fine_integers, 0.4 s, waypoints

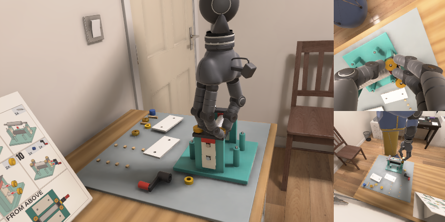R 697 43 147, 0 0 -100, 81 59 0, 15, tips 0 -20 177, 15 17 178, -15 17 178. Camera 778 612 429, 7 -92 -38, -100 -4 -8
69697,4290,14693,-14269,-27930,-12,1472,0,-1975,17702,1517,1749,17806,-1517,1745,17786

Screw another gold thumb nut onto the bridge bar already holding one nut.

69740,4286,14674,-13731,-28162,-10,1300,0,-2070,17701,1517,1873,17811,-1517,1832,17782
